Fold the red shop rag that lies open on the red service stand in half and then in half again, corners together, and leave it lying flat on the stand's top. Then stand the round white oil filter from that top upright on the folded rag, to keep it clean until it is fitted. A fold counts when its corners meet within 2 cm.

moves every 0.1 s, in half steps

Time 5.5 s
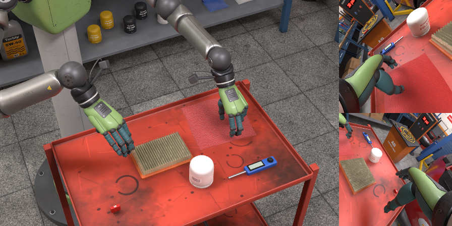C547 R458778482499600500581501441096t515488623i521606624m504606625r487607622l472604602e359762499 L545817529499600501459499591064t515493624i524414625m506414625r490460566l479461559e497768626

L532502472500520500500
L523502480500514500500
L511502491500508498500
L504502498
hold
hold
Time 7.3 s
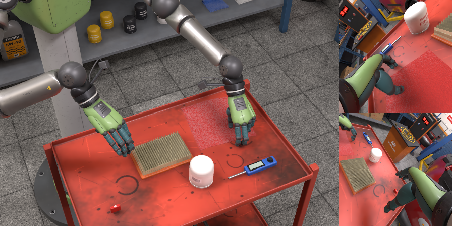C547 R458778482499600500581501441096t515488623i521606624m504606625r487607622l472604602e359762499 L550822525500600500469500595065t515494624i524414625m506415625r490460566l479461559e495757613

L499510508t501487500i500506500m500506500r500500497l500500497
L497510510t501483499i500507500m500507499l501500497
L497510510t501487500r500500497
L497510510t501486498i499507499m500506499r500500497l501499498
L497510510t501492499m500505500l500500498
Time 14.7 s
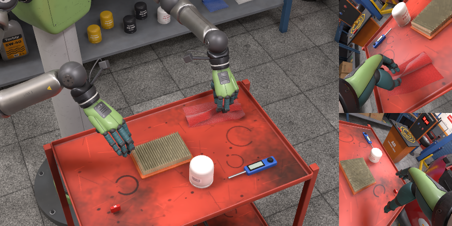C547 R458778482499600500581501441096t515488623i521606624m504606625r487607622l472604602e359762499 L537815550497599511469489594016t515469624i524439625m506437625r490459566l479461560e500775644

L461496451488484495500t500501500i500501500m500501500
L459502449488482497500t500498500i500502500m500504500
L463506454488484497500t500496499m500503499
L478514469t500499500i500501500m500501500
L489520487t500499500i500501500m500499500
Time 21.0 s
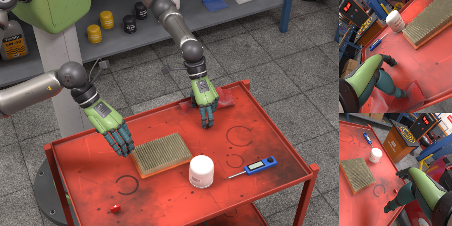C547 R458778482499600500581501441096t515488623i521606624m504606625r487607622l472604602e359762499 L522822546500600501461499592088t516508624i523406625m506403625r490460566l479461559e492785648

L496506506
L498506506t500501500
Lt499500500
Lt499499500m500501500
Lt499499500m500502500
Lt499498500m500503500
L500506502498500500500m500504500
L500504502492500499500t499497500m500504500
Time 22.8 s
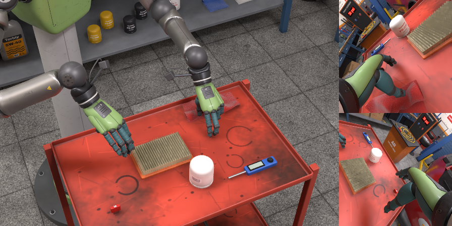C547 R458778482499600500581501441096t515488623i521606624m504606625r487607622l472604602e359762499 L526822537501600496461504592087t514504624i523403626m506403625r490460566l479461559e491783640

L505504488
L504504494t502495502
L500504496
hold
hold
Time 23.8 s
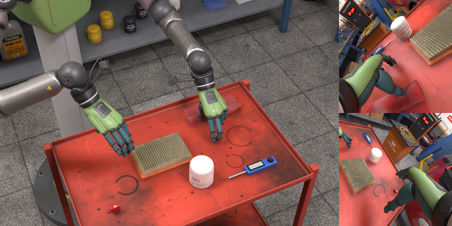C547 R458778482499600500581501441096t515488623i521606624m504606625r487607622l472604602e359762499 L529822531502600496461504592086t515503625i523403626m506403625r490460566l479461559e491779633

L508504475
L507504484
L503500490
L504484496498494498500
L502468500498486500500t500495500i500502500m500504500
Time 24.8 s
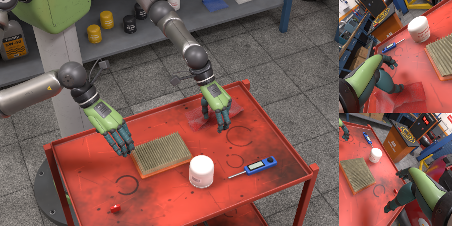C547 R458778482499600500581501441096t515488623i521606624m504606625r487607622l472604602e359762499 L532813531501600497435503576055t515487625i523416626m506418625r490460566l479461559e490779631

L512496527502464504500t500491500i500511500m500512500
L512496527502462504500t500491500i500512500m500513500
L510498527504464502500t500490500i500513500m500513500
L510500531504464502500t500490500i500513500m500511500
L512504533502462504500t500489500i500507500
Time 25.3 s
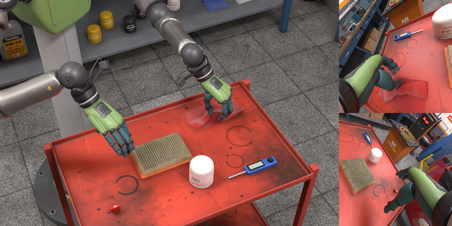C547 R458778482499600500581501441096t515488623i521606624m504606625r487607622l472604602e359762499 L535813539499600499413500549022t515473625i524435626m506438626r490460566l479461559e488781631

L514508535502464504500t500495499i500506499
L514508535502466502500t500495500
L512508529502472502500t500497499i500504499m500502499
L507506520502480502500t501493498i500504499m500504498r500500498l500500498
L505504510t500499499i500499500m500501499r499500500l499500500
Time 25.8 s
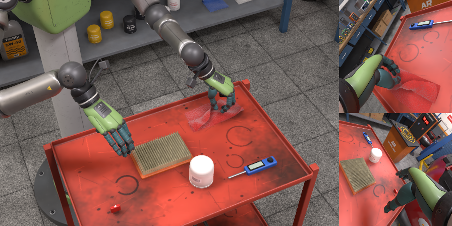C547 R458778482499600500581501441096t515488623i521606624m504606625r487607622l472604602e359762499 L539815547497600500403497522007t515464624i524443625m506443625r490460566l479461559e487783631

L500502504502496500500t500496499i500501500m500502499r500500499l500500499
Lt499502501i500499501m500498501r500500501l500500501
Lt500499500i500501500m500501500
Lt501494498i499503499m500503499r500500498l500500498
Lt500501501i500499500m500499501r500500501l501500500
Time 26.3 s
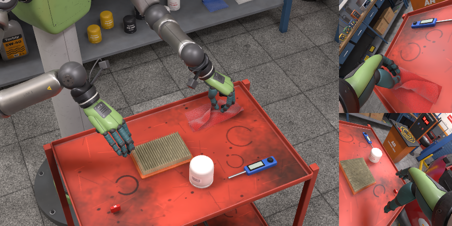C547 R458778482499600500581501441096t515488623i521606624m504606625r487607622l472604602e359762499 L539815548497600501402497521003t515462623i523443625m506444624r490460565l478461559e486783631

L502504498r500500501
L501522490500494502500
L501540484500488502500l500500501
L499532488500490500500t500501500
L500516494500496500500
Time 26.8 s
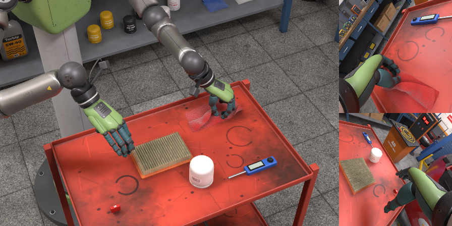C547 R458778482499600500581501441096t515488623i521606624m504606625r487607622l472604602e359762499 L539821545496600501401496515007t515464625i524442625m506442626r490460566l479461560e485782628

L500506500
L500504500
L500506500
L500506500t500502500i500498500m500497500
L496504500t500503500i500497500m500496500
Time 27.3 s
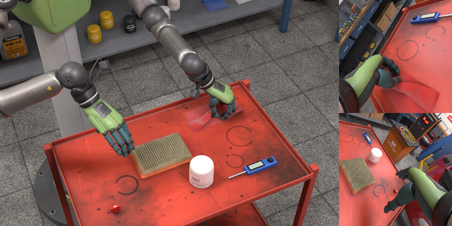C547 R458778482499600500581501441096t515488623i521606624m504606625r487607622l472604602e359762499 L539822545496600501401496515008t515465624i523442625m506442625r490460566l479461560e484782627

L494504500t500502500
L494506500t500504500i500495500m500493500
L492506501500500500500t500502500
L492504503t500505500i500492501m500491501
L492504503500500500500i501494501
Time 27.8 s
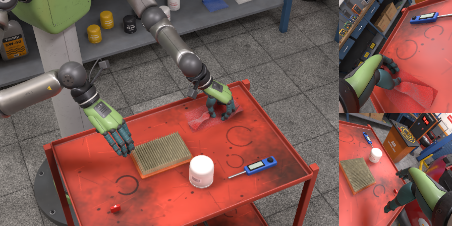C547 R458778482499600500581501441096t515488623i521606624m504606625r487607622l472604602e359762499 L537822545496600500401496515019t515469624i523435625m506435625r490460566l479461560e484783628

L492506503t500508500i501491501m500491501
L494506502t500503500i501494501m500493501
L494506502t500506500i500490500m500490500
L494506502t500503500i500493500m500493500
L494506502502500500500t500506500i500490499m500490500
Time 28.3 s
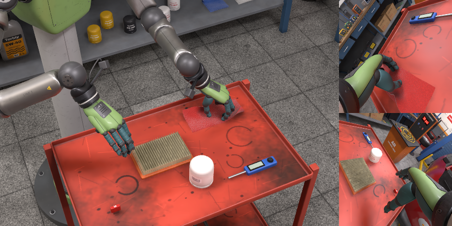C547 R458778482499600500581501441096t515488623i521606624m504606625r487607622l472604602e359762499 L536822546497600500401497515036t515477624i524427625m506425625r490460566l479461560e483784629

L494506502m500494501
L494506502500500500500t501506500i500490500m500491500
L494504502m500493501
L494504502t500506500i500497501m500491501
L494506502t500507500m500493501
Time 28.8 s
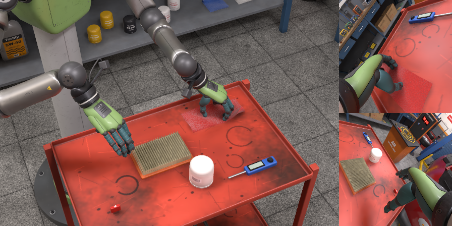C547 R458778482499600500581501441096t515488623i521606624m504606625r487607622l472604602e359762499 L534822546498600500401498515051t515483624i524416625m506418624r490460566l479461560e482785629

L494506502t500507500i500498500m500492501
L494506502t500504500
hold
Li500501500
Li500502500m500497501
Lt500496500m500500501
L500498500500500500500t501491499i500504500m500503500r500500498l500500498
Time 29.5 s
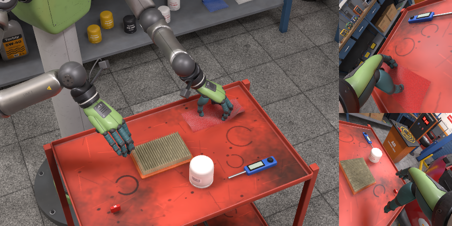C547 R458778482499600500581501441096t515488623i521606624m504606625r487607622l472604602e359762499 L533822546498600500401498515060t515489624i524415625m506414625r490460566l479461560e481786630

L500490500t501487499i500506500m500506500r500500497
L500480504500496502500t500504500i500501500m500503500r500500501l500500501
L503470514496492500500i500498500r500500502l500500501
L505472516496490500500r500500502
L505486510498494500500
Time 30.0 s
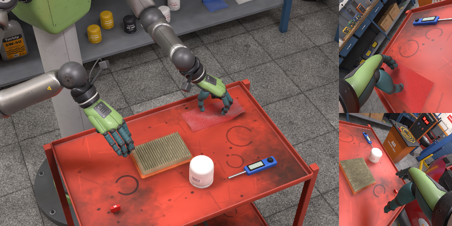C547 R458778482499600500581501441096t515488623i521606624m504606625r487607622l472604602e359762499 L533817548498600498401498510057t515489624i524417625m506417625r490460566l478461559e482786631

L502494502t500501500
hold
Lm500499500
L503500508498494500500t500501500i500499500
L507500520494486498500m500499500
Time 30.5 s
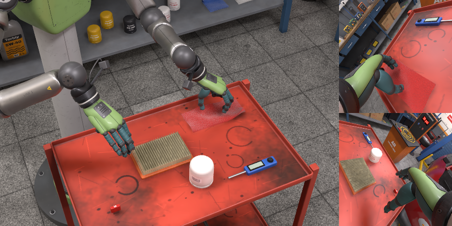C547 R458778482499600500581501441096t515488623i521606624m504606625r487607622l472604602e359762499 L534816549498600497400498507059t515490624i524416625m506417625r490460566l478461559e482786631

L510500533488478497500
L513498543486470497500
L513498547486468497500
L515498545486468497500
L513500539488472499500
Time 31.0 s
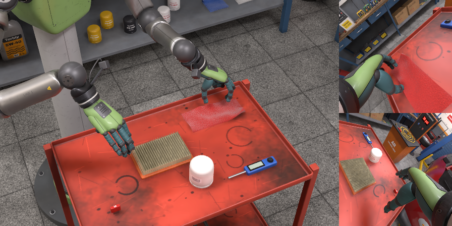C547 R458778482499600500581501441096t515488623i521606624m504606625r487607622l472604602e359762499 L537815560504599484402500481060t515491624i524416625m506416625r490460566l478461559e479792638

L508500528490480499500
L505500518494488498500
hold
hold
hold
Lt500498500i500501500m500501500
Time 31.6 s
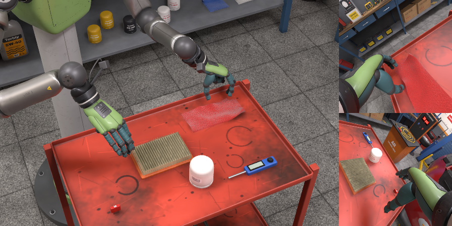C547 R458778482499600500581501441096t515488623i521606624m504606625r487607622l472604602e359762499 L539815564506598480404500471060t515491624i524416625m506416625r490460566l478461559e477793640

L498516500496502494500t500497500
L496538502491504487500t500492500i500504500m500503500r500500498l501500499
L496538504491504489500t500498500i500503500r499500500l501500500
L498520502t500495500i500503500m500503500r500500499
L500508500t500502500i500501500m500501500r500500501l500500501
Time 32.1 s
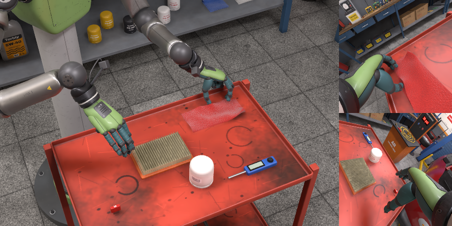C547 R458778482499600500581501441096t515488623i521606624m504606625r487607622l472604602e359762499 L538821564512596475404505474051t515486624i524419625m506419625r490460566l479461559e474797645

L500506500
L500508500
hold
Lt500502500
Lt500503500i500499500m500499500
L500508500t500506500i500497500m500497500
L502508500t500505500i500499500m500499500
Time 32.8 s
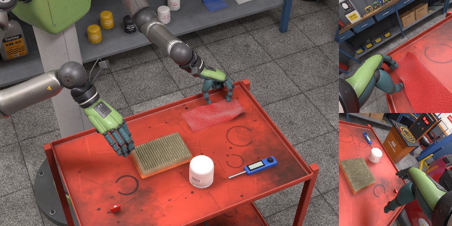C547 R458778482499600500581501441096t515488623i521606624m504606625r487607622l472604602e359762499 L539822564512596474404505474053t515486624i524419625m506419625r490460566l479461560e474797646

L504508502t500510500i500495500m500495500
L504508502t499506500i500499500m500499500
L504508502t499511500i500494500m500494500
L504508502t499506500i500499500m500499500
L504508502502500502500t499512500i500495500m500494500
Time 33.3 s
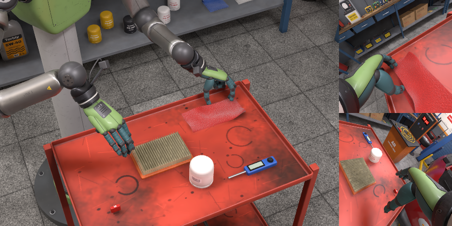C547 R458778482499600500581501441096t515488623i521606624m504606625r487607622l472604602e359762499 L540822564512596474404505474066t516494624i524413625m506414625r490460566l479461560e475796646

L504508502t499507500i500499500m500499500
L504508502t498512499i500494500m500493500
L504508502500500500500t498509499i500495500m500493500
L504508502m500492500
hold
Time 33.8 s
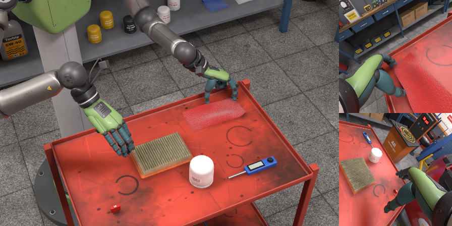C547 R458778482499600500581501441096t515488623i521606624m504606625r487607622l472604602e359762499 L541822564511596474404504474082t515505624i524407625m506408625r490460566l479461560e475796646

Lt498502500m500495501
Lt499498501i500502501m500501501
Lt500491501i500504500m500506500r500500498l500500499
L500500500500500500500t500488501i500505500m500507500l500500498
L500496502t500491501i500501500m500504500
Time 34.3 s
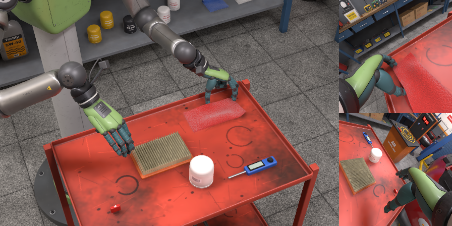C547 R458778482499600500581501441096t515488623i521606624m504606625r487607622l472604602e359762499 L541822565510596474404503474075t516500625i524411626m507410625r490460565l479461559e476796646

L498492504t499500500i500495500m500497500r500500501l501500500e513496509
L495490512502500500500t499507499i500492500m500493500l500500501e519494519
L493486518t499501499i500502500m500504500e518496523
L495474512502500500500t500493499i500511499m500512500l500500501e525490518
L500462502504500502500t500489500i500511500e536478504
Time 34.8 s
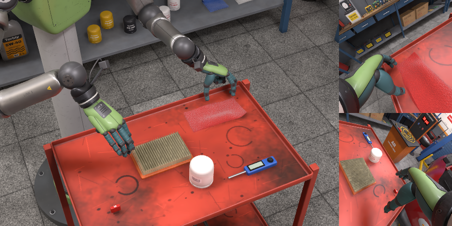C547 R458778482499600500581501441096t515488623i521606624m504606625r487607622l472604602e359762499 L540819567511596475404504474076t515499624i524408626m507409625r490460566l478461559e480794650

L519464483512502503500t500488500i500510500m500505500e540466471
L540472463516504505500t500495500i500505500m500503500e538454441
L551486451518504507500t500496500e533448426
L555494448520504507500t500499500e531440420
L551500449520504507500t500494500i500503500m500504500r500500499l500500499
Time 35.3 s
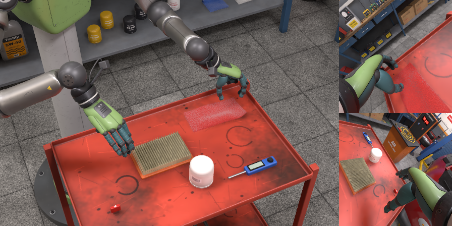C547 R458778482499600500581501441096t515488623i521606624m504606625r487607622l472604602e359762499 L550812559505599490403503477052t515487624i524421625m507420625r490460566l479461560e490782635

L545504453518504507500t500499500i500501500m500501500r500499500l501500500
L532514462514502505500i500499500r500500501
L516520475508502501500i500499500r500500501l500500501
L507514487504502500500i500499500
hold
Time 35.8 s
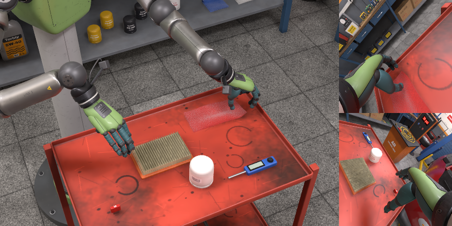C547 R458778482499600500581501441096t515488623i521606624m504606625r487607622l472604602e359762499 L558815551501600501402501479050t515486624i524421625m507421625r490460566l479461560e491769620

hold
hold
L500504500
L496524494
L493542490498502500500
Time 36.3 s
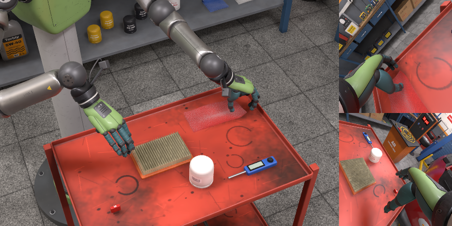C547 R458778482499600500581501441096t515488623i521606624m504606625r487607622l472604602e359762499 L557819550501600501402501479050t515486624i524421625m507421625r490460566l478461560e491770620

L493534492
L498514498
L500504498
L500506500
L500506500
Lt501497500i500503500m500503500
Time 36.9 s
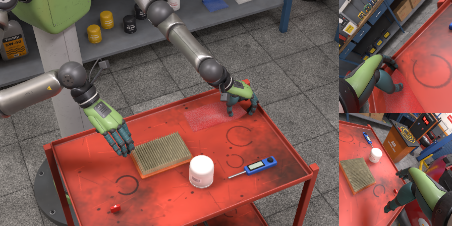C547 R458778482499600500581501441096t515488623i521606624m504606625r487607622l472604602e359762499 L557822549501600500402501480050t514486624i524421625m507421625r490460566l478461560e490770619

L496506500t501495500i500502500m500502500r500500499l500500499
L494506500t501498500
L494506500t501495500i500504500m500504500
L494506500i500502500m500502500
L492506501t501499500r500500501l501500501
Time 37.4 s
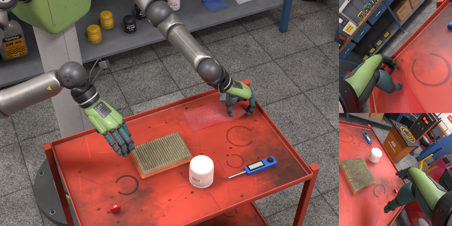C547 R458778482499600500581501441096t515488623i521606624m504606625r487607622l472604602e359762499 L556822549501600500402501480041t514482624i524425625m507425625r490460566l478461559e489771619

L492506501t501496500i500505500m500505500
L492506501t501497500
L492506499t500495501i500505500m500505500
L492506499t500498501i500505500m500505500
L492506499t500496500i500505500m500505500
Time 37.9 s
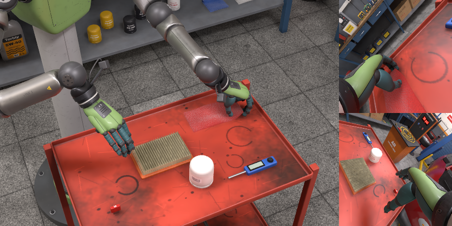C547 R458778482499600500581501441096t515488623i521606624m504606625r487607622l472604602e359762499 L554822548501600500402501480030t514475624i524430625m507430625r490460566l479461560e489772619

L492508501t501497500i500505500m500505500
L492506501t501497500i500505500m500505500
L492506501i500505500m500506500
L494506500t500498501i500505500m500506500
L492506501t500497501i500506500m500506500
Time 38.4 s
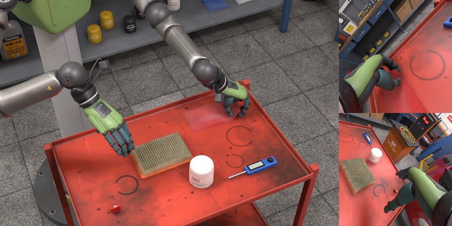C547 R458778482499600500581501441096t515488623i521606624m504606625r487607622l472604602e359762499 L552822548501600500402501480017t515470624i524438626m507438626r490460567l479461560e488773620

L492506501i500506500m500506500
Lt501495500i500506500m500506500
L498508500t501494499i500507499m500507499
Lt501494500i500507500m500507499
Lt501500500i499507499m500507499
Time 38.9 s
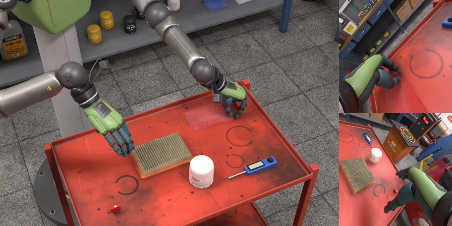C547 R458778482499600500581501441096t515488623i521606624m504606625r487607622l472604602e359762499 L551822548501600500402501480005t514465624i525446626m507445626r490460567l479461560e488773620

L500506502i499507498m499507499
Lt501497499i499505498m499503498
Lt502490498i499504499m499503498r500500499l500500499
Lt502484496i498505498m499505497r500500497l500500497
Lt502481494i498506497m499507496
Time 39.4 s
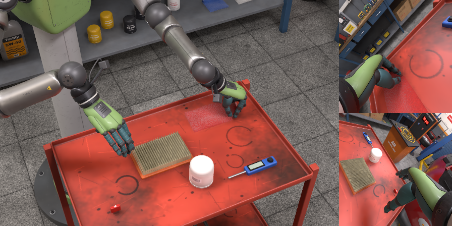C547 R458778482499600500581501441096t515488623i521606624m504606625r487607622l472604602e359762499 L551822548501600500402501480001t514466625i524451625m506449626r490460565l479461559e488773620

Lr500500497l501500497
Lm500507496r500500497l501499497
Li497508497r500500497
Lr500500497l500500498
Lr500500497l500500498
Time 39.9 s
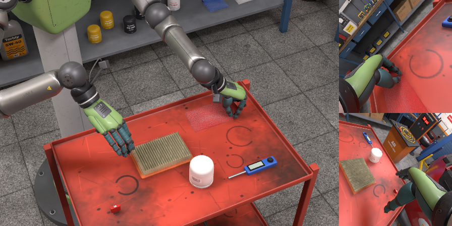C547 R458778482499600500581501441096t515488623i521606624m504606625r487607622l472604602e359762499 L551822548501600500402501480000t514464624i524450626m506449625r491460561l479460555e488773620

L500498500l500500498
L496490498502498498500r500499497l500499498e506494500
L492480497502494496500l500499498e512488499
L488470495504490494500e512482495
L481462491503490492500r499499499l500499499e511480491
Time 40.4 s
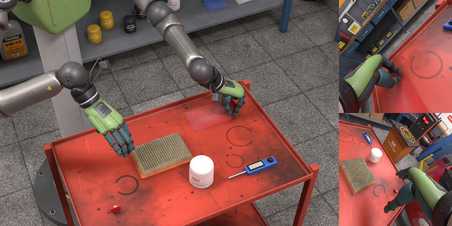C547 R458778482499600500581501441096t515488623i521606624m504606625r487607622l472604602e359762499 L550818547504600502403504476000t514464624i524450626m506449625r491459557l479459552e489771619

L473464488505490488500e505482488
L469468486505490486500r499499499e501482484
L463474484505490484500r500498499e497482480
L461480483507490482500e492482476
L459492481507490482500e486484471
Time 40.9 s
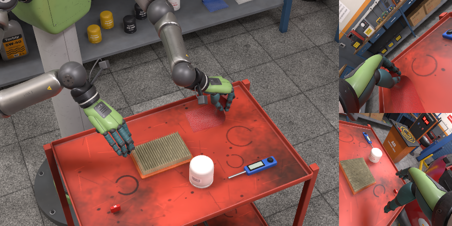C547 R458778482499600500581501441096t515488623i521606624m504606625r487607622l472604602e359762499 L542811544516598507407518468000t514464624i524450626m506449625r490458556l478458551e489766615

L459504481505490484500e482486469
L461514483503492488500e478488471
L463520484503496490500e478490471
L471524486503498492500e480490477
L479522489e485492481
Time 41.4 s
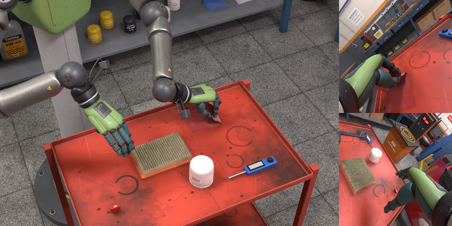C547 R458778482499600500581501441096t515488623i521606624m504606625r487607622l472604602e359762499 L532814539529595513413532463000t514464624i524450626m506449625r490457556l478458551e484763607

L487514493502500498500e491496489
L496504498
hold
hold
hold
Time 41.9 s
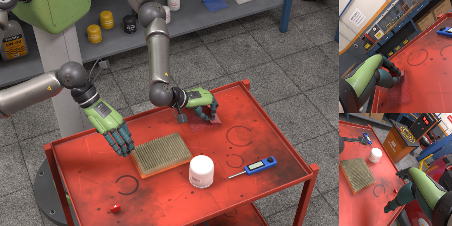C547 R458778482499600500581501441096t515488623i521606624m504606625r487607622l472604602e359762499 L530816538530594513413533464000t514464624i524450626m506449625r490457556l478458551e483763606

hold
hold
hold
L490506495498506502500
L481512489496512504500e513500511
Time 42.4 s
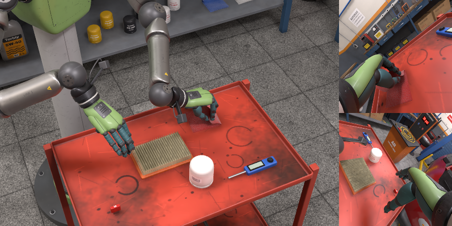C547 R458778482499600500581501441096t515488623i521606624m504606625r487607622l472604602e359762499 L529816538530595512412532465000t514464624i524450626m506449625r490457556l478458551e483763606

L477512489496514504500e517496511
L481510491498512504500e513498509
hold
L498502498500502502500
hold
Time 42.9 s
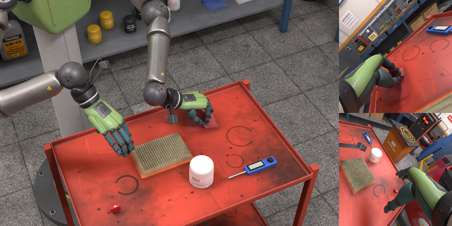C547 R458778482499600500581501441096t515488623i521606624m504606625r487607622l472604602e359762499 L525818536528596508409529472000t514464624i524450626m506449625r490457556l478458551e485763608

hold
L500500500495500512500t502485495e517492509
L500500500490500525500t502491497i499502499m500501498r500501502l500501501e531486518
L500500504490502531500t501502499i500488501m500490499r500501504l500501503e536482522
L494502504494504530500t501510500i500483500m500484500r500503507l500501505e532486522
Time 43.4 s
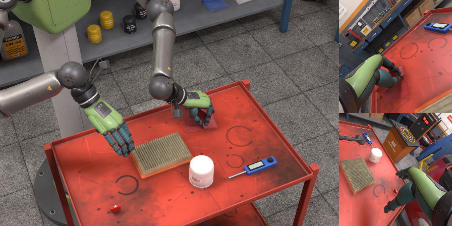C547 R458778482499600500581501441096t515488623i521606624m504606625r487607622l472604602e359762499 L525819536513599503405514471002t515464624i524448626m506446625r490458558l478459552e490761611

L490502507494504528500t500513501i500482500m500483501r500502508l500501504e528492524
L487502509494504524500t500510501i500489499m500490501
L481502513495506520500l500500502
L473502514497506518500i500499500
L471500512497506516500
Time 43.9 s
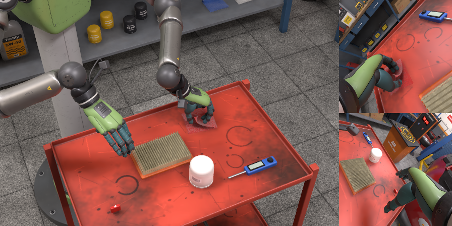C547 R458778482499600500581501441096t515488623i521606624m504606625r487607622l472604602e359762499 L520819538493600498403493475030t515476625i524430625m506430625r490460566l478460557e496761618

L469498510497506510500l501500502
L465498510498508506500
L463494511498514502500
L466482508498522498500l500501501
L472470504496528498500t500502500i500498500m500498500
